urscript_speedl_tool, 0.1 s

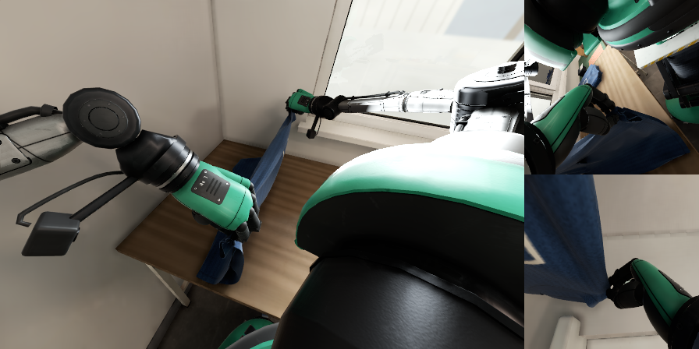R 150 277 732, 4 57 82, -90 -34 28, 0, tips 14 45 122, 22 58 127, 4 52 124, -13 49 122, -28 51 109. L -34 277 163, 7 97 23, -96 0 29, 1, tips 17 -44 122, 21 -60 126, 4 -60 125, -12 -54 122, -27 -55 109. Base. Head -48 38. Camera 1338, 5 66 75, 100 -7 0

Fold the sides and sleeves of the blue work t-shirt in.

speedl(in_tool([0.000, 0.000, 0.000, 0.00, 0.00, 0.00]), a=5) # right
rq_move(255) # right
set_thumb([0.000, 0.000, 0.000]) # right
set_index([0.000, 0.000, 0.000]) # right
set_middle([0.000, 0.000, 0.000]) # right
set_ring([0.000, 0.000, 0.000]) # right
set_little([0.000, 0.000, 0.000]) # right
speedl(in_tool([0.000, 0.000, 0.000, 0.00, 0.00, 0.00]), a=5) # left
rq_move(255) # left
set_thumb([0.000, 0.000, 0.000]) # left
set_index([0.000, 0.000, 0.000]) # left
set_middle([0.000, 0.000, 0.000]) # left
set_ring([0.000, 0.000, 0.000]) # left
set_little([0.000, 0.000, 0.000]) # left
set_base([0.000, 0.000, 0.00])
set_head([0.00, 0.00])
